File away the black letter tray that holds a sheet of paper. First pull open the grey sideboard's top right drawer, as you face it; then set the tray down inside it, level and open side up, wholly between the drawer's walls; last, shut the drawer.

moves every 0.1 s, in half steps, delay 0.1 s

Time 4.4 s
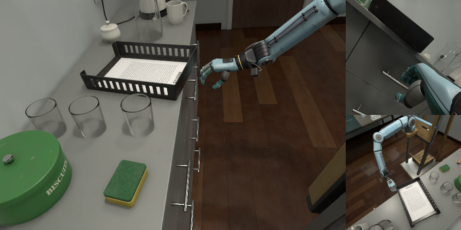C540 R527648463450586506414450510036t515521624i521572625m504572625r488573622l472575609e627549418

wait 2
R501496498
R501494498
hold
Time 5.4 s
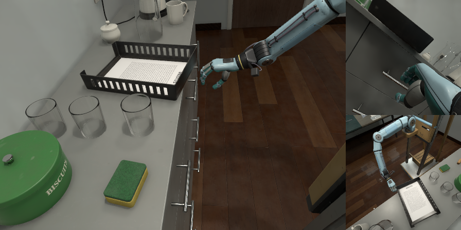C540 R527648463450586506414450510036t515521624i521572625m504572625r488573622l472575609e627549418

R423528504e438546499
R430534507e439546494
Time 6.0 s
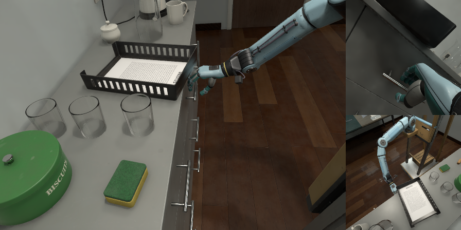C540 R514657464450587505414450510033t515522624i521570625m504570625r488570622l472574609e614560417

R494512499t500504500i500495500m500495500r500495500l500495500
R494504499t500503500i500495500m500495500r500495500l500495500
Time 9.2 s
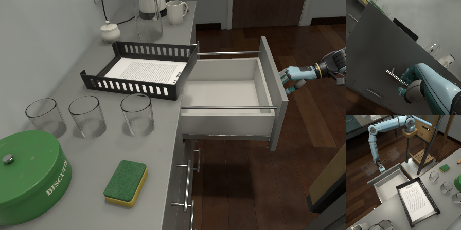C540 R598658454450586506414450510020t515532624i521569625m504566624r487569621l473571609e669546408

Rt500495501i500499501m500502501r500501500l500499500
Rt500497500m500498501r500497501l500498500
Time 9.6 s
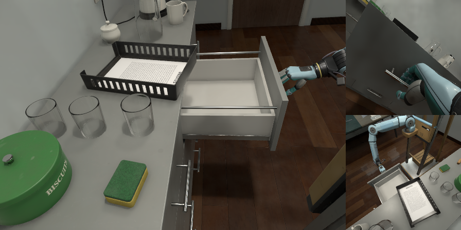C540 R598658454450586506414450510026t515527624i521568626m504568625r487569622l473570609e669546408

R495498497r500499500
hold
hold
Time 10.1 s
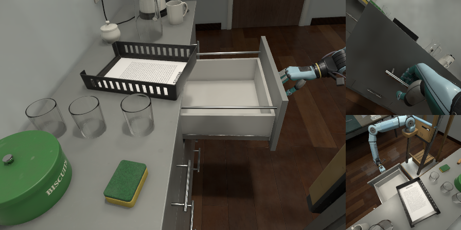C540 R598658454450586506414450510027t515526624i521568626m504568625r488568622l473570609e669546408

R514472497
R526444496500502500500
R527410493500508498500e534416477
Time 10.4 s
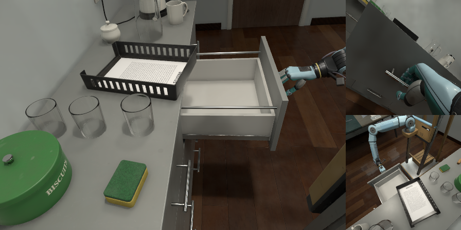C540 R599657453450586506414450510027t515526624i521568626m504568625r488568622l473570609e670543407

R517388492500514498500e540398468
R508370490500520498500
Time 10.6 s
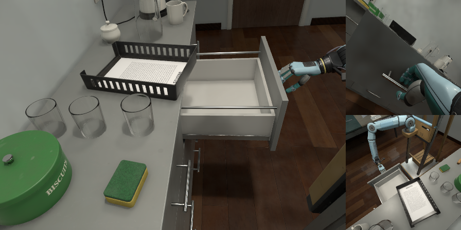C540 R601649453451587507414450512027t515526624i521568626m504568625r488568622l473570609e674535405

R500360490498524499500
R495360489498526499500e532376445
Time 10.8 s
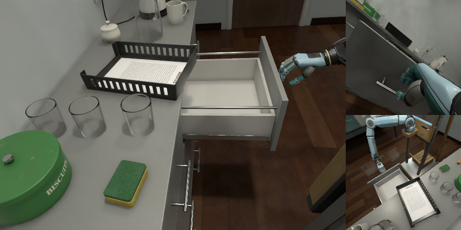C540 R602638453452587510415451518027t515526624i521568626m504568625r488568622l473570609e677524401

R489362488498526499500e529382440
R478372485498528499500
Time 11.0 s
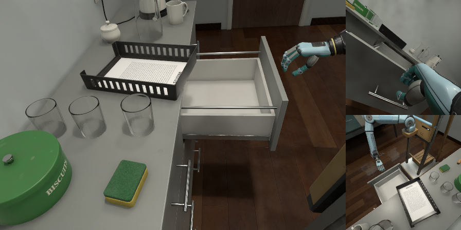C540 R602627452453587513416451524027t515526624i521568626m504568625r488568622l473570609e679514396

R465384482498528499500t500499500i500501500r500501500l500501500
R448400480497530497500
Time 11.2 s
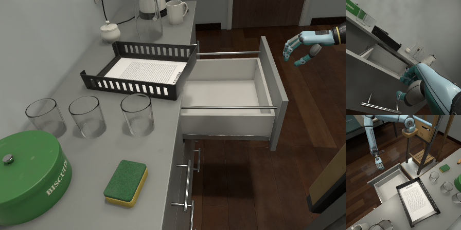C540 R600616451455588516418452532027t515526624i521568626m504568625r488568622l473570609e681506391

R435414479497530497500
R422434474497528497500e478448485
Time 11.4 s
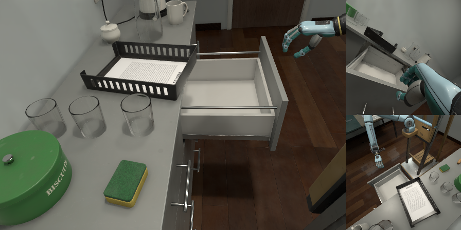C540 R596608450457588519421453539028t515526624i521568626m504568625r487569622l473571609e682501388

R413450472498528499500e424430508
R398464469498528499500e372414525
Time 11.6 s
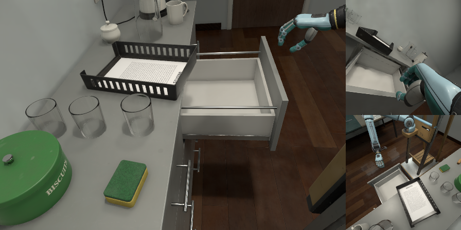C540 R589603448459589522424454546028t515525624i521568626m504568625r487569622l473571609e678496388

R384474471497532497500
R373480469497536495500
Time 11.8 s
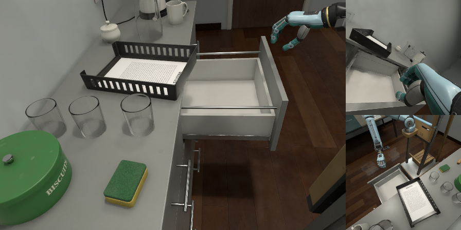C540 R581600446461589524428454552028t515525624i521568626m504568625r487569622l473571609e665489390

R364484467499538494500
R362486466499538494500
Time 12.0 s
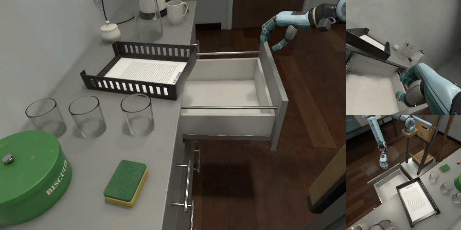C540 R570599443464590526433456560028t515525624i521568626m504568625r487569622l473571609e650483393

R362488466499536496500
R360488464499536496500
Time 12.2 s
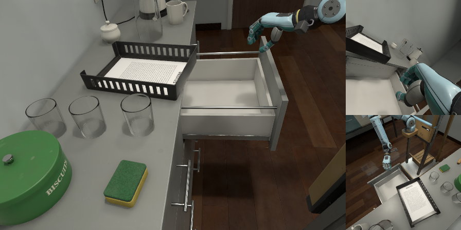C540 R559598441469590529439457567028t515525624i521568626m504568625r487569622l473571609e634480393

R360488466499536496500
R356486465497538497500
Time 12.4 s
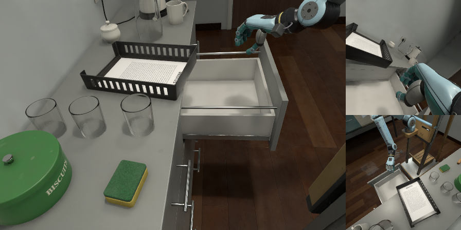C540 R548597438472591532445458573028t515525624i521568626m504568625r487569622l473571609e619478393

R356486467497538497500e339496471
R356486465497538497500e348504467
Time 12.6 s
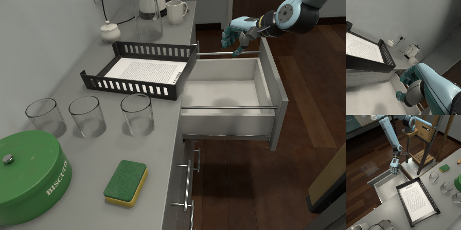C540 R536596436477591534453459578028t515525624i521568626m504568625r487569622l473571609e606477390

R356486465497536497500e356514465
R355486463497536497500e363522461
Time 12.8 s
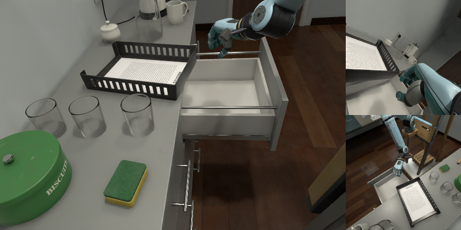C540 R525595433481592535461460583028t515525624i521569626m504568625r487569622l473571609e594478388

R355486463497536497500e369530462
R355486463497536497500e376540464
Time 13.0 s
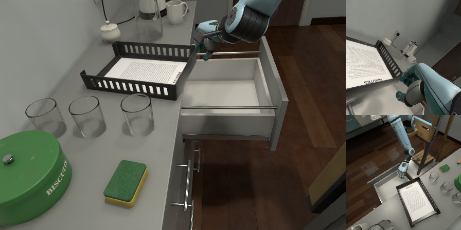C540 R513594430486592536469462587028t515525624i521569626m504568625r487569622l473571609e583480384

R358486465497536497500
R358486465497536497500
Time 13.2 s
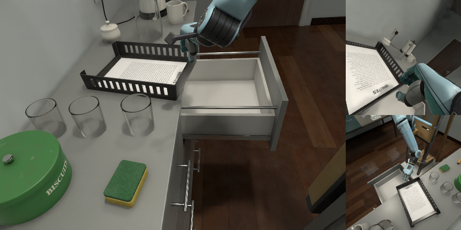C540 R501593428491593536478463590028t515525624i521569626m504568625r487569622l473571609e573484382

R360488464497536497500
R359488462497536497500
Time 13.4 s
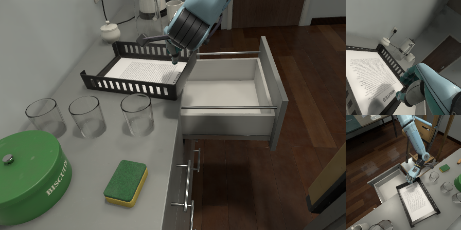C540 R489592425495593536487464592028t515525624i521569626m504568625r487569622l473571609e564489379

R360488464499536496500
R360488464499534496500
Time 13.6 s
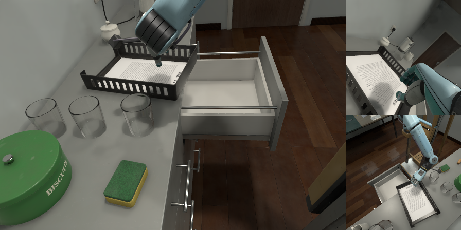C540 R478591422500594535497465593028t515525624i521569626m504568625r487569622l473571609e554496375

R362488466497534497500
R390490471498528499500
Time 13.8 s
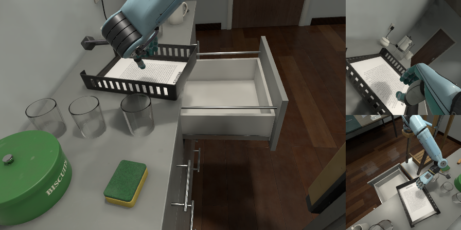C540 R466591419505594535505465594028t515525624i521569626m504568625r487569622l473571609e544505370

R434492481
hold
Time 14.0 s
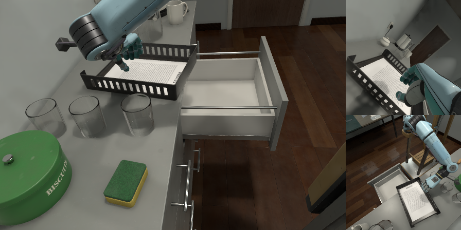C540 R456590417509594533513466593028t515525624i521569626m504568625r487569622l473571609e538513366

hold
hold
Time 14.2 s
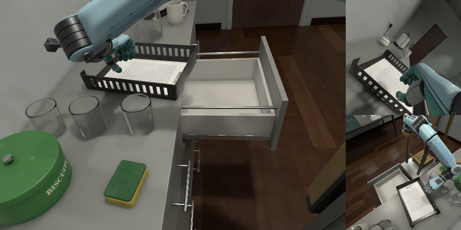C540 R455590416509594533515466593028t515525624i521569626m504568625r487569622l473571609e537514365

R502498500
hold
hold
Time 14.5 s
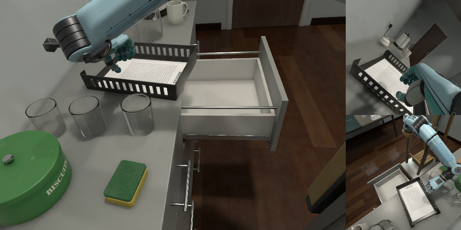C540 R455590416509594533514466593028t515525624i521569626m504568625r487569622l473571609e537514365

R504496499
R506496501
hold
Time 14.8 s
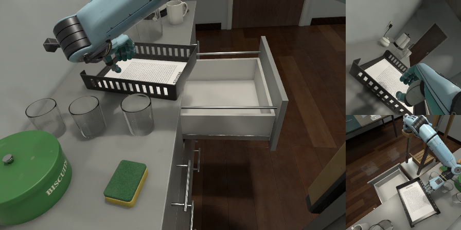C540 R455590416509594533514466593028t515525624i521569626m504568625r487569622l473571609e537514365

hold
hold
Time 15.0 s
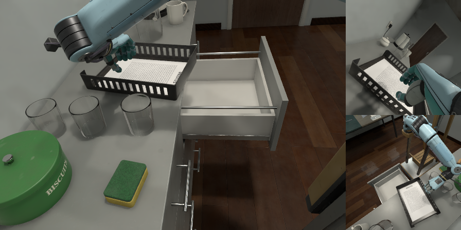C540 R455590417509594533515466593028t515525624i521569626m504568625r487569622l473571609e537513366

R503528497
R503560497
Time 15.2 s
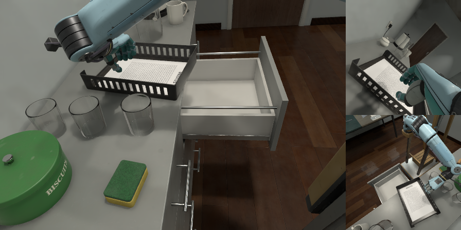C540 R455590417509594533515466593028t515525624i521569626m504568625r487569622l473571609e537514366

R503582497
R502582500t500501500i500498500m500498500r500498500l500498500
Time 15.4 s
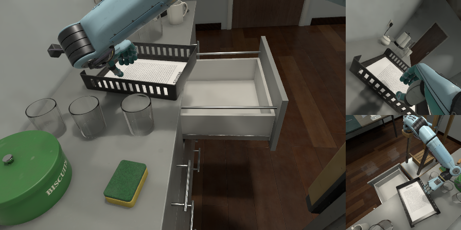C540 R455598416509594533515466593028t515525624i521569626m504568625r487569622l473571609e536518366

R502576500t500504500i500494500m500495500r500495500l500495500
R502568500m500495500r500495500
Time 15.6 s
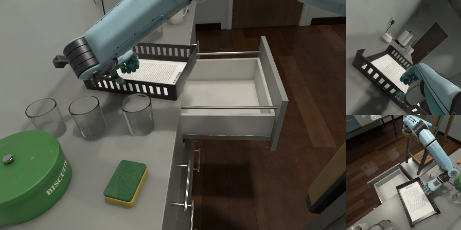C540 R455604417509594533515466593025t515527624i521566626m504566625r487567622l473569609e535522366

R501556498t500504500i500494500m500495500r500495500l500495500
R501542498t500504500i500494500m500495500r500495500l500495500
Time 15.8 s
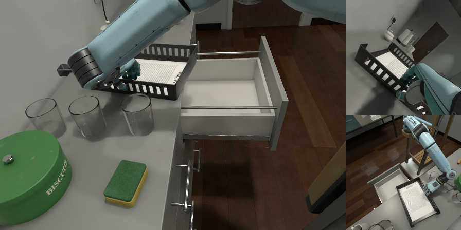C540 R455610417509594533515466593018t515529624i521562626m504562626r488564622l473566609e534526366

R501524498i500494500m500495500r500495500l500495500
Rt500503501i500494500m500495500r500495500l500495500
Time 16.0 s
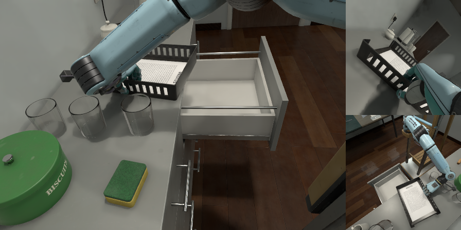C540 R455613417509594533515466593012t515532624i521558626m504559626r487560622l473562609e533528366

Rt500504501i500494500m500495500r500494500l500495500
Rt500505500i500494500m500494500r500494500l500495500
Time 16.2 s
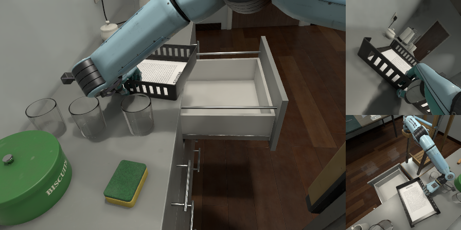C540 R455613416509594533515466593008t515533625i521555626m504556626r487557622l473559609e533528366

Rt500507499m500494499r500494500l500495500
R501498498t500507499i500498499l500495500
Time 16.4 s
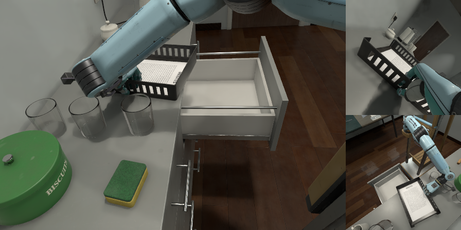C540 R455613416509594533515466593003t515535625i521554627m504552625r487553622l473556609e533528366

Rt501510497i499493497m500499499r500494500l500494500
R502498500t502518493i499489495m500498498l500494500
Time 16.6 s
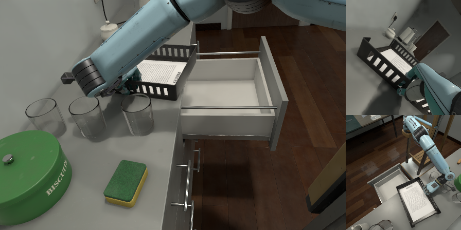C540 R455613416509594533515466593000t515537625i521553626m504551625r487551622l472553609e533528366

Rt503523490i498486494m500496497
R502494500m500495497r501496498
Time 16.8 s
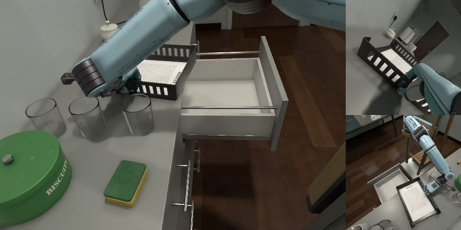C540 R455614416509594533515466593000t515538624i521552626m504551624r487549622l472550610e533528366

R502478500i499486495r501495498
R501458498l501498499
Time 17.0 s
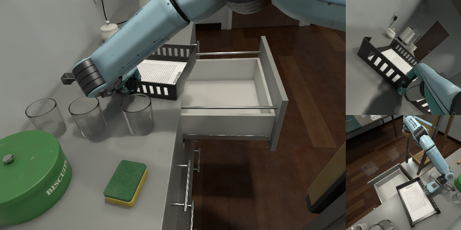C540 R455613416509594533514466593000t515538624i519552626m504551624r487548622l472549610e533528366

R501436498504502499500t502522491r501496498
R501422498510500498500m500497499
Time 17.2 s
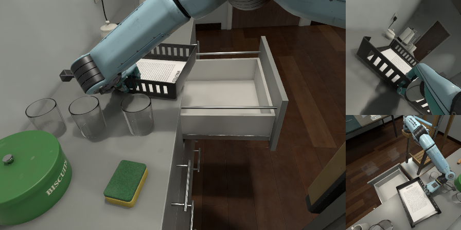C540 R455609416508594533515466593000t516537624i521551626m504550624r487547622l472549609e534525366

R501412498514500497500
R501416496516500496500
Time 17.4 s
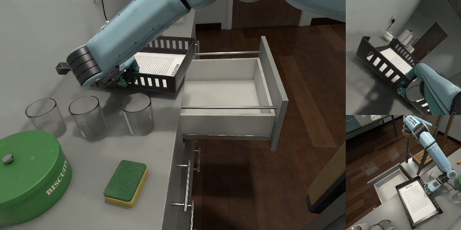C540 R455602416509593535514464592000t516537624i521551626m504549624r488547622l472549609e535521366

R501436496
hold
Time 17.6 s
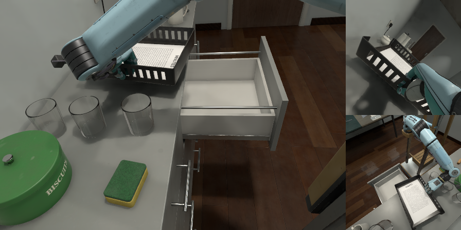C540 R455596416510592538514461591000t516537624i521551626m504549624r488547622l472549609e535518364

hold
hold
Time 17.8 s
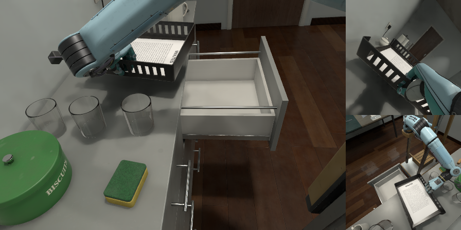C540 R455595416510592539514460591000t516537624i521551626m504549624r488547622l472549609e535517364

hold
R502494500504500499500
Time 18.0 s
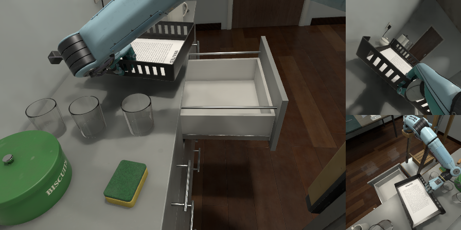C540 R455595416510592539514460591000t516537624i521551626m504549624r488547622l472549609e535517364

R508494500504498499500
R538494511503484497500
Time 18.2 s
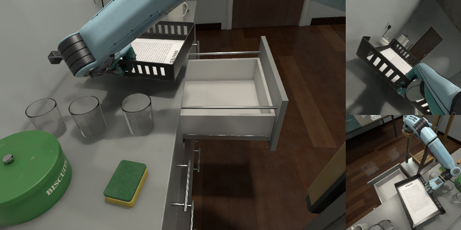C540 R455595416510591539514460590000t516537624i521551626m504549624r488547622l472549609e535517364

R572494524501470498500
R599494534501458496500t500523491i499488495m501498499r500498499
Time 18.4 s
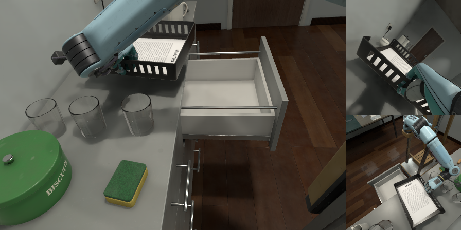C540 R460595418508591540508459591000t516537624i521551626m504549624r488547622l472549609e540511368

R609496535499452496500
R613496534499452496500
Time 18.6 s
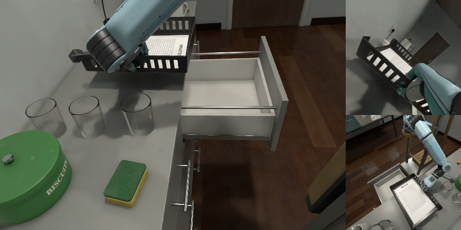C540 R468595422503591540495460591000t516537624i522551626m505550624r487547622l472549609e548502373

R614496536497452497500
R614496536499452496500e614422546
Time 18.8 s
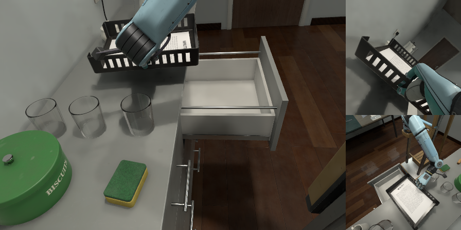C540 R477595425498592540482461590000t516536625i522550626m505550624r487548622l472549609e557494376

R614496536499452494500
R612494537499452496500
